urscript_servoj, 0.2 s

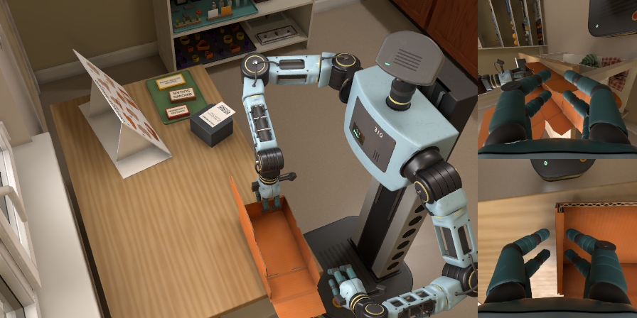R joints 89 32 -107 111 84 -74 -4, 398 -76 56, 0 0 -100, 11 99 0, 23, tips 19 -19 131, 19 20 131, -19 20 131, -19 -20 131. L joints -13 43 14 107 104 -99 -86, 334 254 85, -12 -84 -53, 7 52 -85, 18, tips 18 17 131, 19 -17 131, -19 -17 131, -19 17 131. Torso joints 665. Base. Camera 900 776 1477, -27 -57 -77, -91 41 1
servoj([1.5620, 0.5577, -1.8622, 1.9301, 1.4591, -1.2978, -0.0677]) # right
rq_move(203) # right
set_thumb([0.019, -0.019, 0.131]) # right
set_index([0.019, 0.020, 0.131]) # right
set_middle([-0.019, 0.020, 0.131]) # right
set_ring([-0.019, -0.020, 0.131]) # right
servoj([-0.2277, 0.7570, 0.2397, 1.8637, 1.8195, -1.7344, -1.4954]) # left
rq_move(214) # left
set_thumb([0.018, 0.017, 0.131]) # left
set_index([0.019, -0.017, 0.131]) # left
set_middle([-0.019, -0.017, 0.131]) # left
set_ring([-0.019, 0.017, 0.131]) # left
set_torso([0.665])
set_base([0.000, 0.000, 0.0000])

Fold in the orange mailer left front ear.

servoj([1.5230, 0.5176, -1.8977, 1.8880, 1.4064, -1.2842, -0.0633]) # right
rq_move(223) # right
set_thumb([0.019, -0.014, 0.131]) # right
set_index([0.019, 0.015, 0.131]) # right
set_middle([-0.019, 0.016, 0.131]) # right
set_ring([-0.019, -0.015, 0.131]) # right
rq_move(213) # left
set_thumb([0.018, 0.018, 0.131]) # left
set_base([0.000, 0.000, -0.0001])
